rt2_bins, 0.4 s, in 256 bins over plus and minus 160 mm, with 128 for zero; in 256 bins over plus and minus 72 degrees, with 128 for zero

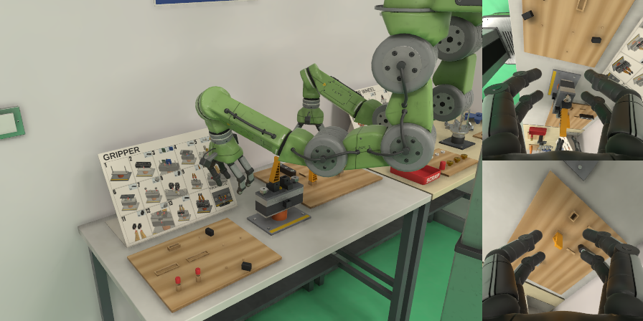R 523 -231 191, 0 0 -100, 92 40 0, 56, tips 19 -36 146, 18 36 147, -18 35 147, -18 -36 146. L 505 224 230, -1 -27 -96, 100 -4 1, 59, tips 19 38 146, 18 -37 146, -18 -38 146, -18 37 146. Base. Camera -190 1054 762, 57 -72 -40, -78 -62 -2

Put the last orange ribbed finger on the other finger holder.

0 130 82 92 129 129 72 143 128 128 128 128 128 128 128 128 128 128 128 128 128 128 128 128 128 128 135 128 128 128 128 128 128 128 128 128 128 128 128 128 128 128
